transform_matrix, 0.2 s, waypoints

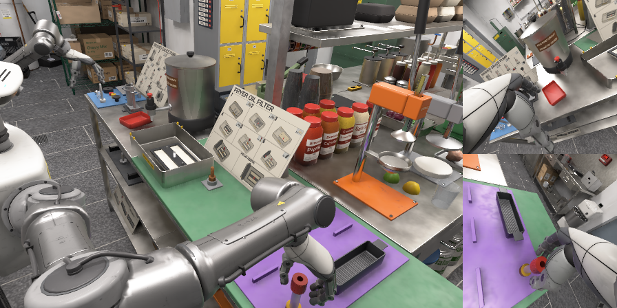R 415 -645 105, -8 15 -99, 49 -86 -17, 46, tips 13 19 134, 25 82 136, 6 82 135, -11 82 132. L 464 489 233, 0 0 -100, -100 0 0, 104, tips 9 10 133, 25 -112 135, 7 -113 135, -11 -113 131. Base. Camera -10 -840 676, 61 60 -51, 72 -69 4
right matrix: 0.869 0.488 -0.081 0.415 0.494 -0.856 0.149 -0.645 0.003 -0.170 -0.985 0.105; gripper: 0.046; thumb: 0.013 0.019 0.134; index: 0.025 0.082 0.136; middle: 0.006 0.082 0.135; ring: -0.011 0.082 0.132
left matrix: 0.000 -1.000 -0.002 0.464 -1.000 0.000 0.000 0.489 0.000 0.002 -1.000 0.233; gripper: 0.104; thumb: 0.009 0.010 0.133; index: 0.025 -0.112 0.135; middle: 0.007 -0.113 0.135; ring: -0.011 -0.113 0.131
base: 0.000 0.000 0.000

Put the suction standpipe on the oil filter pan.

right matrix: 0.869 0.487 -0.081 0.415 0.494 -0.857 0.149 -0.645 0.003 -0.170 -0.986 0.105; gripper: 0.038; thumb: 0.014 0.024 0.134; index: 0.025 0.077 0.136; middle: 0.006 0.077 0.135; ring: -0.011 0.077 0.132
left matrix: 0.000 -1.000 -0.002 0.464 -1.000 0.000 -0.002 0.489 0.002 0.002 -1.000 0.233
